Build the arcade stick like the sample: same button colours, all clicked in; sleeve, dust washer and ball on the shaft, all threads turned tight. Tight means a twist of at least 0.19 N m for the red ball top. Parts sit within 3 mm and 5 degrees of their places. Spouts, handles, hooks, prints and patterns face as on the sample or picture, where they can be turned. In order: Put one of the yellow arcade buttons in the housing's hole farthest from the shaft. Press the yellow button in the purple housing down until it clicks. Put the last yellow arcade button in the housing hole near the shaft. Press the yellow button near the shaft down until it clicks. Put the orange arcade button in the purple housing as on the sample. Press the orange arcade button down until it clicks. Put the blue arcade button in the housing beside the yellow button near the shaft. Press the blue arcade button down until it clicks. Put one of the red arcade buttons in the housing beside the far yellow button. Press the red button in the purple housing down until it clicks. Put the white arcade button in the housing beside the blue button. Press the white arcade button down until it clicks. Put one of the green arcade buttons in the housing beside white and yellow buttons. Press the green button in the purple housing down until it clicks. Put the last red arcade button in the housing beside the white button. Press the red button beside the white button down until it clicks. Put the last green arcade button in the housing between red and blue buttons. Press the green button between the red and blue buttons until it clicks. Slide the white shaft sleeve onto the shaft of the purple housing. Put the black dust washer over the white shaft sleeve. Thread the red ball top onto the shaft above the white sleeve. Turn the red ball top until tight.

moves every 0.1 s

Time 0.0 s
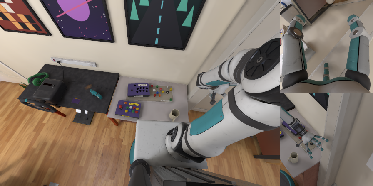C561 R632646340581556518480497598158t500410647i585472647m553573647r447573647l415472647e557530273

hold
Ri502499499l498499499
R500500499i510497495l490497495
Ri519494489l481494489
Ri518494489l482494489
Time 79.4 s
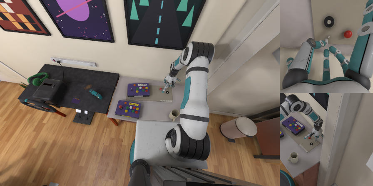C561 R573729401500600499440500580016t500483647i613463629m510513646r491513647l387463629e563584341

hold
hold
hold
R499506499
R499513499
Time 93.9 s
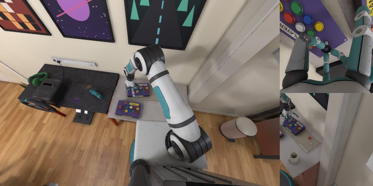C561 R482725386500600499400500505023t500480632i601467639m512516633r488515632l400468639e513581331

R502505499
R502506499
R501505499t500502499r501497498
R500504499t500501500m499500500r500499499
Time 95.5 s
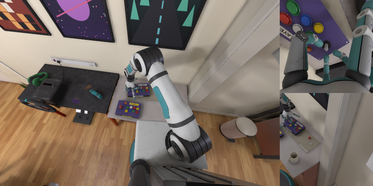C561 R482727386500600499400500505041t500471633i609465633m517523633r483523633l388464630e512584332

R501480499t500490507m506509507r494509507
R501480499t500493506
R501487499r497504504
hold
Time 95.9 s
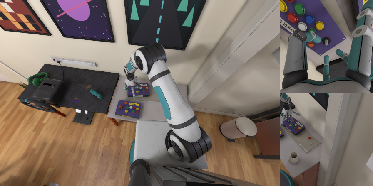C561 R482721386500600499400500505059t500463639i609465633m522530639r478530639l388463629e513579330

hold
hold
hold
Rt500492505m505506504r496506504
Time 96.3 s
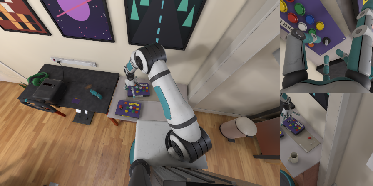C561 R482721386500600499400500505059t500463639i609465633m522531640r478531640l388463629e513579330

Rt500476510m512515508r489515508
Rt500462509m524532508r476532508
Rt500460503m523532504r477532504
Rm519527499r480527499
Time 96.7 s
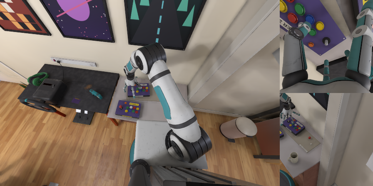C561 R482721386500600499400500505140t500421649i609465633m546563649r454563649l388463629e513579330

Rt500485497
Rt500492498m505507498
hold
Rt500502500i504498496m500500499r500500499
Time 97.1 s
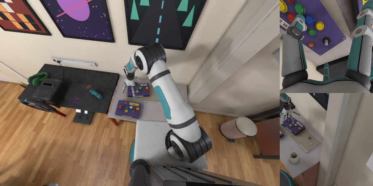C561 R482721386500600499400500505158t500410647i609465633m553572647r447572647l388463629e513579330

R502496500t500514500m497496500r503497500
R505494500501499500500t500513500m495494500r505494500
R514494501501496500500t500510499m494492500r506492500
R525496502500492500500t500506500m494492500r506492500
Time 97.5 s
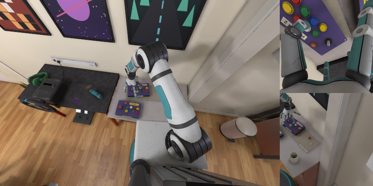C561 R486719387500600500400500501141t500424647i610464632m547565647r453565647l388463629e515577330

R532499502500490500500t500505500m494491500r506492500
R535500502500489500500t500504500m494491500r506491500
R535499502500488500500t500504500m494491500r506491500
R534498503500488500500t500505500m493491500r506491500
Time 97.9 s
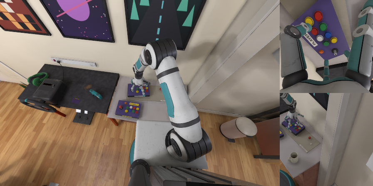C561 R501720388500600500401500484120t500430647i610464632m539554647r460555647l388463629e522575332

R534499502500488500500t500506500m493491500r506491500
R535499502500488500500t500507500m493491500r506491500
R535499502500488500500t500508500m493491500r507491500
R534498503500488499500t500508500m493490500r507491500
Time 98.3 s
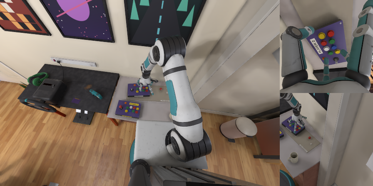C561 R515720390500600500406499466097t500439647i610464632m531544647r468544647l388463629e530573334

R534499502500488499500t500508500m493490500r507491500
R535499502500489500500t500508500m493490500r507490500
R535499502500489500500t500509500m493490500r507490500
R535499503500488500500t500510500m493490500r507490500
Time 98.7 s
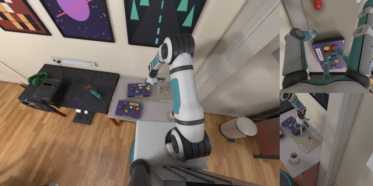C561 R530720391500600499413500450071t500449647i610464632m523532647r476533647l388463629e538572335

R534499502500488500500t500511500m493490500r507490500
R534500502501489500500t500511500m493490500r507490500
R534501502501493500500t500511500m496495500
R534504502t500511499m496495499r504495499
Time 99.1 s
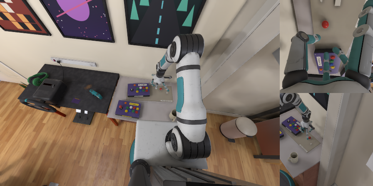C561 R544720393500600500420500439046t500463647i610464632m516523647r483523647l388463629e546572336

R532509503t500511499r503496499
R529514502500500499500t500511500
R520518501t500501499m498497499r502497499
R511520500t500499500m500499500r501500500
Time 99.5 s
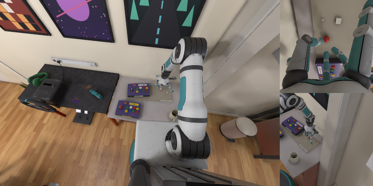C561 R554727394500600500420500439035t500472646i610464631m514519646r486520646l388463629e553577339

R504513500t500501500
Rt500501500r500499500
Rt500504499i501500499m498497499r502497499l502501502
R501499499t500501500i502499498m500501500r499500500l500500499
Rt500499500m500501500r500501500
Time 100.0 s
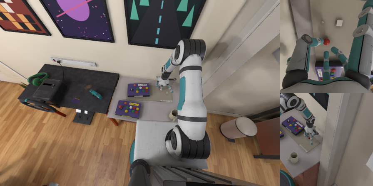C561 R555729394500600500420500439031t500474646i610464632m513518646r487518646l389464630e553580340

Rt500502499i502499498m499498499r501498499l501500500
R500502500t500501501i502499498m501501501r500501501l499499499
R500509500t500501500i502500498m500499500r500499500l499500500
R500516499t500505498i500501500m497496498r503496498l500500501
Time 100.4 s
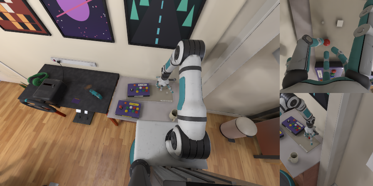C561 R555731394501600500420500439032t500474646i611464631m514519646r486519646l388463629e553581341

R501519499t500501500i502500498m500501500r499501500l499500500
R501516499t500501500i502499498m499499500r501499500l501500501
R501509500t500497502m501502502r499502502l500500499
R500503499t500501501i503499497m499498501r501498501
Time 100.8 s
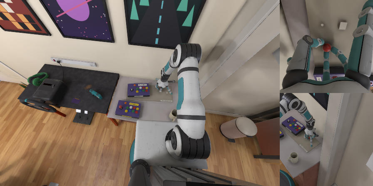C561 R555738394501600500420500439029t500476646i610464632m513518646r487518646l389464630e553587343

R500501499t500503501i503499497m498497501r502497501l499500499
Rt500505500m497496500r503496500
R501499499t500505500m497496500r503496500l497499497
Rt500503500
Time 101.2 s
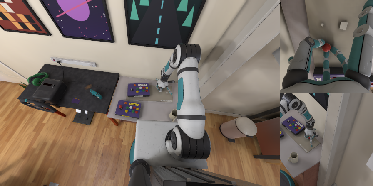C561 R555739394501600500420500439023t500479647i610464631m511515647r489515647l390464632e553587343

R501496499t500505497i501500499m496495497r504495497l498499498
R500487499t500511494i498501501m494491494r507491494l501500501
R497475499500499500500t500514492i495502504m492489492r508489492l504501504
R490462499500497500500t500514492i494502505l506502505
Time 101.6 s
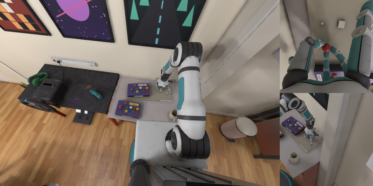C561 R554733394501600500421500439020t500480646i606466635m510514647r490514647l392465633e553583342

R479458497500495500500t500515492i496501503m492489493r508489493l506502505
R465465496500495500500i498500501l506502504
R455478495500495500500i499500501
R449490495500495501500
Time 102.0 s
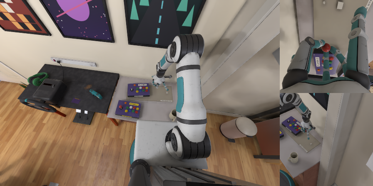C561 R540719393501600500425501434020t500480646i599468641m510514646r489514646l400467639e545572336

R447497494499495501500i501500499l505502503
R446499494499495500500l507502504
R446499494500495500500
R446499494500495501500i497501502l505502503
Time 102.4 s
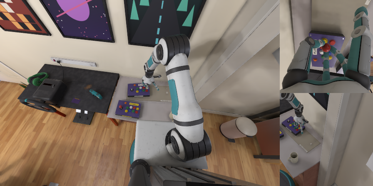C561 R517719390501600500430501428020t500480646i599468640m510514646r489514646l405469643e532572334

R447499493500495501500t500515492i496501503l504502502
R447499493500495501500
R448499494500495501500i499500500l503501501
R452500495500496501500i503499498r509490493
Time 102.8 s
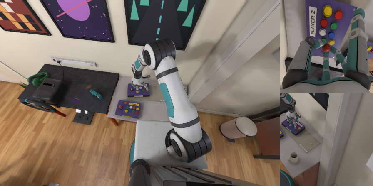C561 R494719387501600500436500423020t500480646i596469643m510514646r489514646l410471645e520575331

R461501495500497500500
R476502497
R490503498500499501500
R498501499
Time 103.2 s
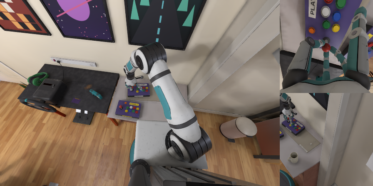C561 R483720386501600499438500421020t500480646i599468641m510514646r490514646l411471645e513578330

hold
hold
hold
R500503499
R500506499
